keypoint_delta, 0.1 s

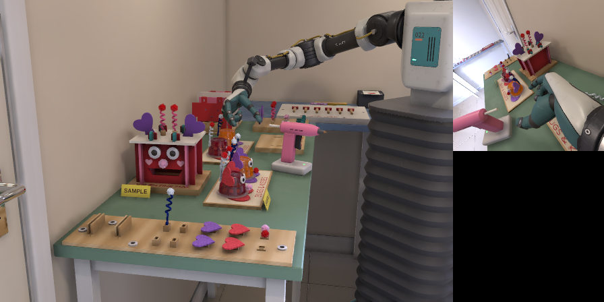R 59 304 1448, 44 55 -71, -86 3 -51, 51, tips 15 1 124, 15 92 126, 6 44 74, -10 40 66, -21 39 60. Base. Camera 434, 0 27 96, 100 0 0

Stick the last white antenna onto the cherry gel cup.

R541556482515453487528450484t500500500i500500500m500500499r500500500l500500500 B500500500
